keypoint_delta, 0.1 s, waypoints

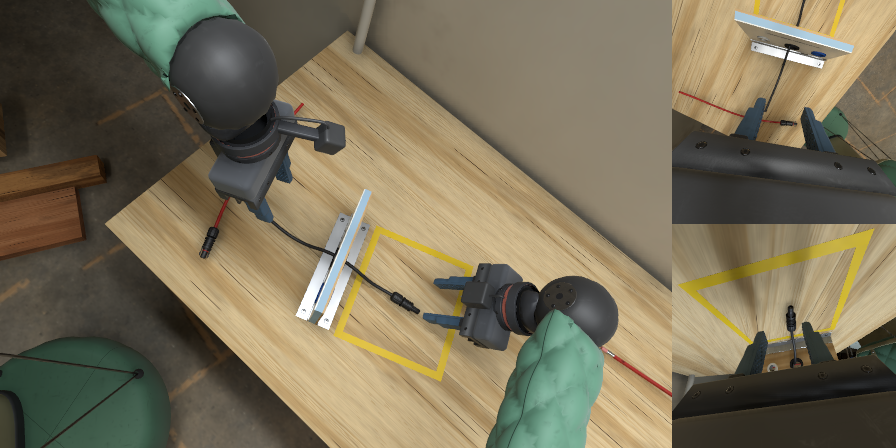R 249 655 119, -49 85 20, -37 0 -93, 48. L -13 509 224, 19 98 -7, -37 0 -93, 50. Camera 717, 12 93 34, 99 -13 0

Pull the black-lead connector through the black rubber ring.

R504421499520513487523513495 L499500501502499498502500498
